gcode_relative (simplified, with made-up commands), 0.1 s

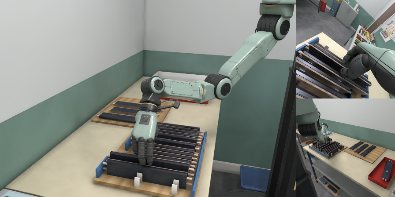R 561 572 915, -1 0 -100, 8 100 0, 13, tips 19 40 148, 31 71 150, 9 72 150, -13 52 67. Base. Camera 416 1432 1443, 16 -93 -33, -98 -18 2

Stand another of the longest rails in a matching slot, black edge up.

G91 G1 X-0.6 Y-0.2 Z2.9 A0.0 B0.0 C0.0 S14.0
M100 (thumb) -0.1 -1.2 -0.5
M100 (middle) 0.1 1.2 -0.3
